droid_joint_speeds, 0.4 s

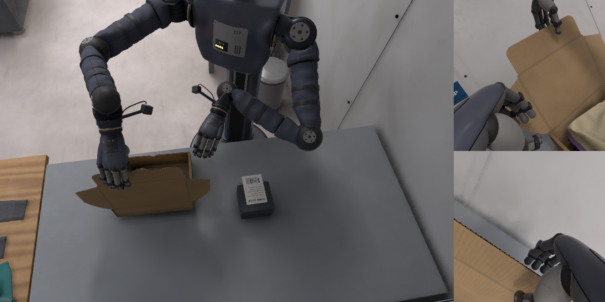R joints 83 31 -66 81 64 -65 21, 688 -96 342, 15 8 -99, 87 46 17, 41, tips 15 18 125, 21 75 125, 4 75 125, -13 76 122, -28 78 109. L joints 56 28 -87 132 -13 -102 93, 474 29 222, 55 -11 -83, -83 -11 -54, 23, tips 15 -28 125, 21 -66 125, 4 -66 125, -13 -66 121, -27 -68 109. Torso joints 798. Base. Camera 965 296 1196, -47 -16 -87, -36 93 3

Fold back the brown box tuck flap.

[0.00, 0.00, 0.00, 0.00, 0.00, 0.00, 0.00, 0.74, 0.000, 0.017, 0.000, 0.000, -0.013, 0.000, 0.000, -0.017, 0.000, 0.000, -0.017, 0.000, 0.000, -0.018, 0.000, 0.00, 0.00, 0.00, 0.00, 0.00, 0.00, 0.00, 0.76, 0.000, 0.000, 0.000, 0.000, 0.000, 0.000, 0.000, 0.000, 0.000, 0.000, 0.000, 0.000, 0.000, 0.000, 0.000, 0.000, 0.000, 0.000, 0.000]
